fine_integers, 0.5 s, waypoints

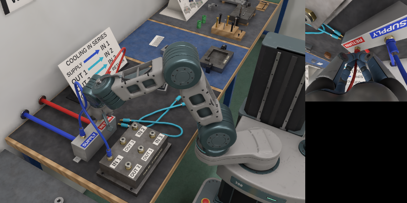R 200 -565 979, -36 -36 -86, 27 -92 27, 5, tips 0 -8 160, 11 0 161, 0 16 156, -16 0 157. Base. Camera 836 32 1833, -63 -36 -69, -50 87 0
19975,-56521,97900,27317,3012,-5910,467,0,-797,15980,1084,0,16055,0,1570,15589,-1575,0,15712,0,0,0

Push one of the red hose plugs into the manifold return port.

19812,-56605,98427,27478,3090,-5866,0,0,215,15480,-427,0,15295,0,905,15374,-694,0,15421,-11,0,-1
